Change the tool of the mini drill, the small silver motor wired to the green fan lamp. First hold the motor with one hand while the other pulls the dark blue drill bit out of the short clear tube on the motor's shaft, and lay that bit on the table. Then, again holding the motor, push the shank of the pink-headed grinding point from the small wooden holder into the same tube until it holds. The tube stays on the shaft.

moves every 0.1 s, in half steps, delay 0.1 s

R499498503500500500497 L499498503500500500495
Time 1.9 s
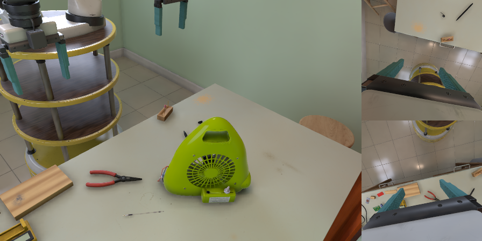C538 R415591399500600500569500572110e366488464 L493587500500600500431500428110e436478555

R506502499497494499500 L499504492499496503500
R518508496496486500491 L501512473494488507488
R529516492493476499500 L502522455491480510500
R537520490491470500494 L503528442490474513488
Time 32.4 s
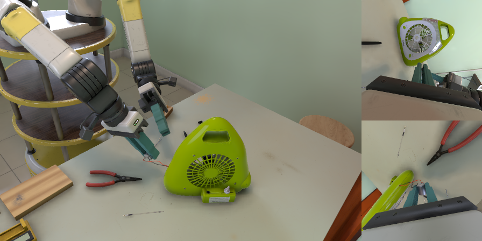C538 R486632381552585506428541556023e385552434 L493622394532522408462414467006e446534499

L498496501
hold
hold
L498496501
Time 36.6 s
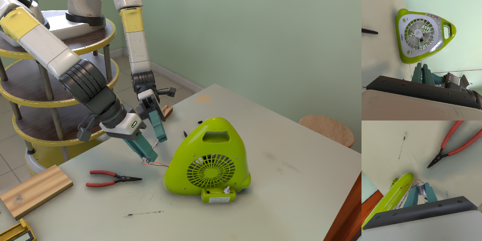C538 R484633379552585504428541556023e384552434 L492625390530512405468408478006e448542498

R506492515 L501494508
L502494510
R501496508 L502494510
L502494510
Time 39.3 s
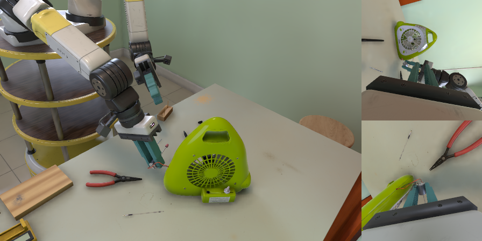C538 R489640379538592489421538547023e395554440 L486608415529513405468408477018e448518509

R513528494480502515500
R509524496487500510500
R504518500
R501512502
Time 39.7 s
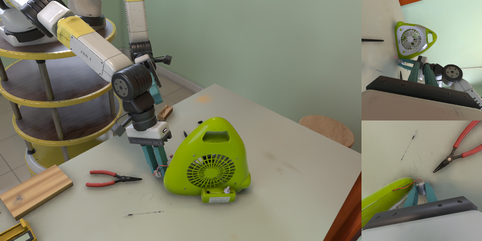C538 R492646378529593478417536543023e406560447 L486608415529513405468408477018e449518509

R499506503
R500502504
hold
hold
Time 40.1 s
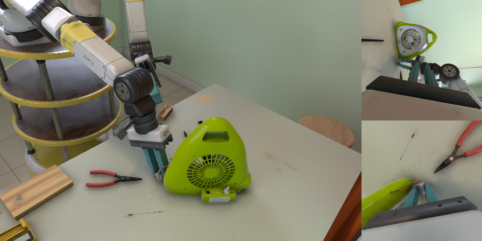C538 R493648377528593478417535543023e407564448 L486608415529513405468408478018e449518509

hold
hold
hold
R493496505
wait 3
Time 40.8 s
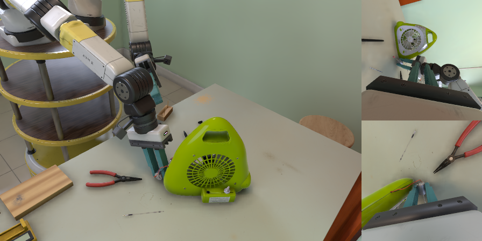C538 R493648377529593478417536543023e407563448 L486608415529513405468408478018e449518509

R495498504500500500510
R495498504500500500506
hold
hold
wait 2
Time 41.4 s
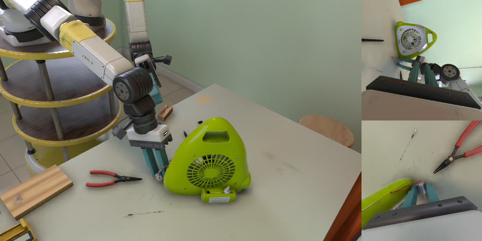C538 R493648377529593478417536543028e407563448 L486608415529513405468408478018e449518509

hold
hold
R494488507
R491476510
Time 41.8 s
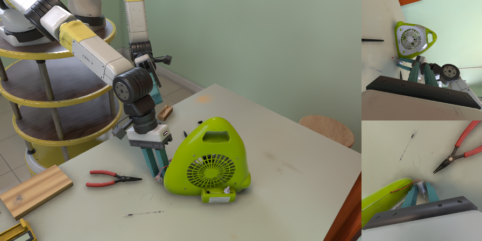C538 R492648377529593478417536543029e407563448 L486608415529513405468408478018e449518509

R486454513
R480436515
R477420517
R478416519
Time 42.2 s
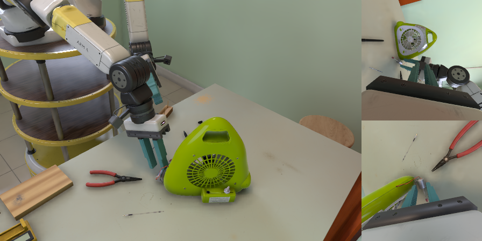C538 R491641379529593478417536543029e402550445 L486608415529513405468408478018e449518509

R483428516
R488448512
R492472508
hold
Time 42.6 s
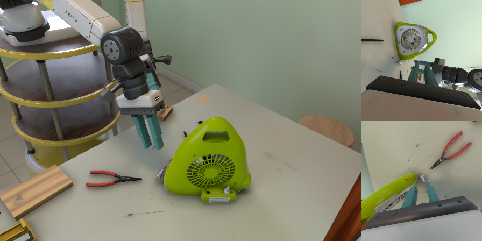C538 R486624382529593478417536543029e397535445 L486608415529513405468408478018e449518509

hold
hold
hold
hold
R501498502
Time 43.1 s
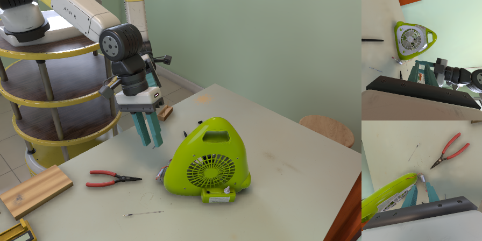C538 R486623382528593478417536543029e396534445 L486608415529513405468408478018e449518509

hold
R501500502
hold
hold
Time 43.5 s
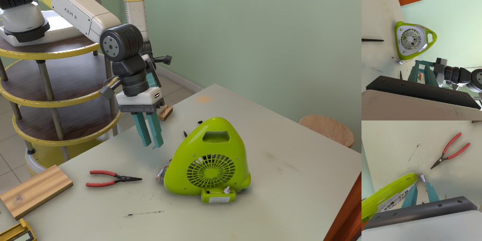C538 R487623382528593478417535543029e397535445 L486608415529513405468408478018e449518509

hold
hold
hold
hold
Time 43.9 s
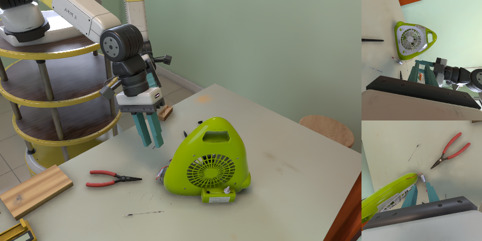C538 R487623382528593478417536543029e397535445 L486608415529513405468408478018e449518509

hold
hold
hold
hold
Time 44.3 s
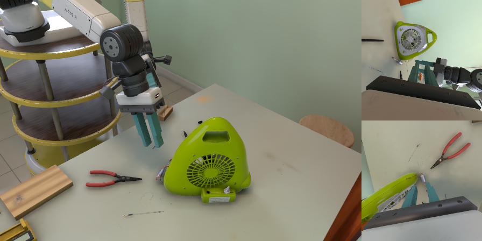C538 R487623382528593478417536543029e397535445 L486608415529513405468408478018e449518509

done
